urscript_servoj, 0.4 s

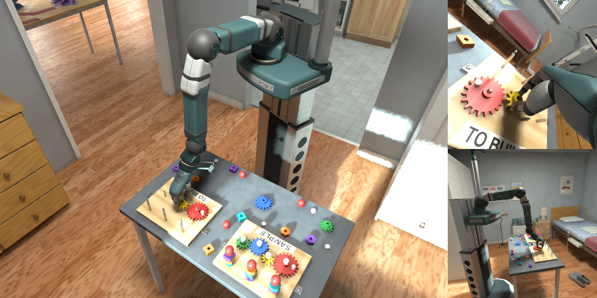R joints -14 74 100 -32 -1, 562 138 61, 0 -1 -100, 97 24 0, 8, tips 16 30 124, 16 61 125, 7 45 63. Torso joints 859. Base. Camera 852 863 1020, -42 -61 -67, -82 57 -2
servoj([-0.2387, 1.2936, 1.7535, -0.5510, -0.0095])
rq_move(234)
set_thumb([0.016, 0.030, 0.124])
set_index([0.016, 0.061, 0.125])
set_middle([0.007, 0.045, 0.063])
set_torso([0.859])
set_base([0.000, 0.000, 0.0000])

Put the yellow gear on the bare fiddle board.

servoj([-0.2456, 1.3246, 1.7220, -0.5524, -0.0982])
rq_move(255)
set_thumb([0.017, 0.042, 0.120])
set_index([0.018, 0.048, 0.121])
set_base([0.000, 0.000, 0.0003])
